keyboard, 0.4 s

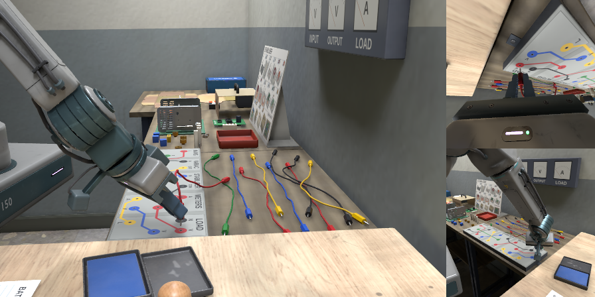R -82 287 681, 48 77 42, -66 1 75, 11. Base. Camera 354, 0 26 96, 100 1 0

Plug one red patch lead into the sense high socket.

> d1 f9 x3
